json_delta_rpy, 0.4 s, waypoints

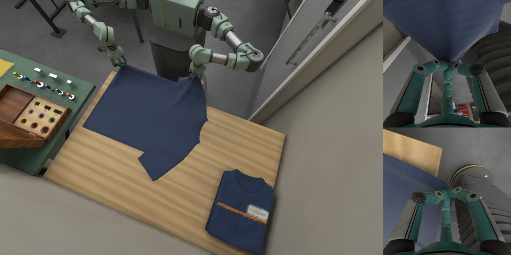R 397 -250 862, 1 0 -100, -97 25 -1, 0, tips 0 -6 142, 7 2 143, -8 1 142. L 292 246 887, -22 0 -97, 29 -96 -6, 0, tips 0 9 143, 7 -3 143, -7 -3 142. Base. Camera 956 416 1822, -32 -8 -94, -36 93 4

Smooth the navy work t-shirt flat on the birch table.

{"right": {"position": {"x": -15.0, "y": -0.1, "z": 0.0}, "rotation": {"roll": 0.0, "pitch": 0.3, "yaw": 0.0}, "grip": 0.13, "thumb": {"thumb_x": 0.0, "thumb_y": 15.6, "thumb_z": -10.3}, "index": {"index_x": -25.9, "index_y": -12.1, "index_z": -21.0}, "middle": {"middle_x": 26.5, "middle_y": -11.2, "middle_z": -20.8}}, "left": {"position": {"x": -14.7, "y": 0.0, "z": 1.6}, "rotation": {"roll": 0.1, "pitch": 1.1, "yaw": 0.0}, "grip": 0.12, "thumb": {"thumb_x": 0.0, "thumb_y": -19.2, "thumb_z": -12.3}, "index": {"index_x": -25.0, "index_y": 12.8, "index_z": -20.3}, "middle": {"middle_x": 24.9, "middle_y": 12.9, "middle_z": -20.1}}, "base": {"forward": 0.1, "left": 0.1, "turn_left": 0.0}}
